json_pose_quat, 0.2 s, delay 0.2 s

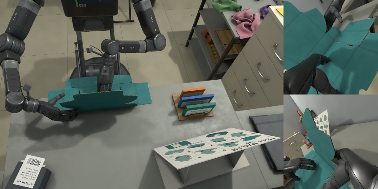R 557 -136 877, -50 74 -46, 84 53 -6, 96, tips 15 -12 123, 21 93 127, 4 106 125, -13 107 122, -28 104 102. L 442 26 812, 9 2 -100, -93 37 -7, 96, tips 15 11 122, 21 -106 124, 4 -107 125, -13 -107 122, -28 -104 102. Base. Camera 1074 31 1800, -49 16 -86, 16 98 9
{"right": {"position": [0.557, -0.136, 0.877], "rotation": [0.468, -0.425, -0.740, -0.228], "gripper": 0.096, "thumb": [0.015, -0.012, 0.123], "index": [0.021, 0.093, 0.127], "middle": [0.004, 0.106, 0.125], "ring": [-0.013, 0.107, 0.122], "little": [-0.028, 0.104, 0.102]}, "left": {"position": [0.442, 0.026, 0.812], "rotation": [0.043, -0.563, 0.825, -0.016], "gripper": 0.096, "thumb": [0.015, 0.011, 0.122], "index": [0.021, -0.106, 0.124], "middle": [0.004, -0.107, 0.125], "ring": [-0.013, -0.107, 0.122], "little": [-0.028, -0.104, 0.102]}, "base": [0.000, 0.000, 0.000]}

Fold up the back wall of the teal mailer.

{"right": {"position": [0.572, -0.137, 0.871], "rotation": [0.495, -0.456, -0.701, -0.238], "index": [0.021, 0.105, 0.125], "ring": [-0.012, 0.106, 0.122]}, "left": {"position": [0.440, 0.027, 0.804], "rotation": [0.037, -0.563, 0.826, -0.006], "gripper": 0.087, "thumb": [0.015, 0.008, 0.123], "middle": [0.005, -0.094, 0.127]}}
